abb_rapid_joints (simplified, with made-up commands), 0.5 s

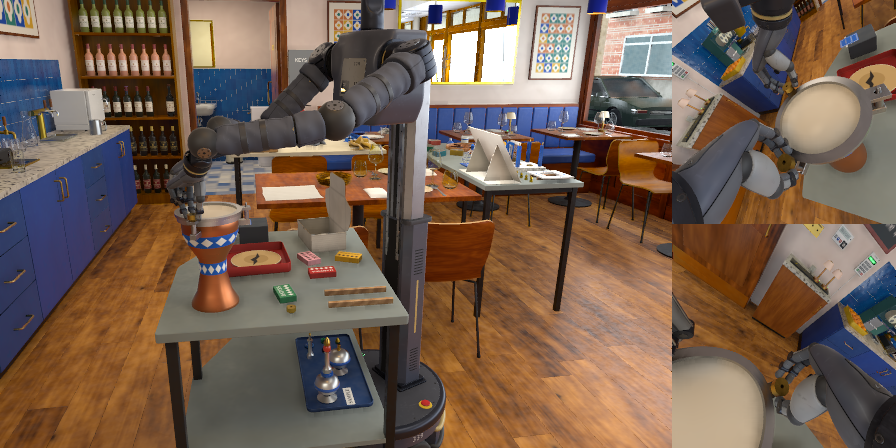R joints 43 10 -50 79 2 -91 72, 626 -95 296, 0 0 -100, 86 -50 0, 23, tips 9 28 123, 25 65 125, 5 66 124, -9 40 58, -21 39 53. L joints 64 15 -64 43 93 -64 -64, 661 81 296, 0 0 -100, -20 98 0, 24, tips 18 -28 124, 24 -66 125, 6 -68 125, -10 -41 58, -22 -39 53. Torso joints 929. Base. Camera 1028 1344 666, -51 -81 -30, -85 53 0
T_ROB_R: MoveAbsJ [43.5,10.1,-49.5,79.2,2.5,-91.5,71.9], v10, fine, tool0;
T_ROB_R: g_MoveTo 23.1;
T_ROB_R: Set_thumb [9.0,27.7,123.0];
T_ROB_R: Set_index [25.2,65.4,125.0];
T_ROB_R: Set_middle [5.1,66.3,124.3];
T_ROB_R: Set_ring [-9.3,39.7,58.4];
T_ROB_R: Set_little [-21.4,39.3,52.6];
T_ROB_L: MoveAbsJ [64.2,15.0,-64.2,42.7,92.7,-64.0,-64.5], v10, fine, tool0;
T_ROB_L: g_MoveTo 23.5;
T_ROB_L: Set_thumb [18.0,-28.4,123.8];
T_ROB_L: Set_index [23.8,-66.0,125.1];
T_ROB_L: Set_middle [5.8,-67.9,125.2];
T_ROB_L: Set_ring [-9.6,-41.1,58.1];
T_ROB_L: Set_little [-21.5,-39.1,52.8];
Set_torso [929.4];
Set_base [0.0,0.0,0.0];

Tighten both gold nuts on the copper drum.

T_ROB_R: MoveAbsJ [43.5,20.3,-51.2,85.2,20.1,-72.6,43.1], v100, fine, tool0;
T_ROB_R: g_MoveTo 24.5;
T_ROB_R: Set_thumb [14.5,25.6,124.3];
T_ROB_R: Set_index [23.3,63.9,125.6];
T_ROB_R: Set_middle [6.4,64.1,124.7];
T_ROB_R: Set_ring [-10.3,40.7,66.4];
T_ROB_R: Set_little [-21.4,39.3,59.6];
T_ROB_L: MoveAbsJ [61.8,20.4,-66.6,55.1,84.6,-54.9,-41.3], v100, fine, tool0;
T_ROB_L: g_MoveTo 13.8;
T_ROB_L: Set_thumb [14.5,-28.9,124.8];
T_ROB_L: Set_index [23.9,-65.6,125.4];
T_ROB_L: Set_middle [6.8,-66.3,125.3];
T_ROB_L: Set_ring [-9.5,-40.5,65.9];
T_ROB_L: Set_little [-21.5,-38.8,59.4];
Set_base [0.1,0.0,0.0];
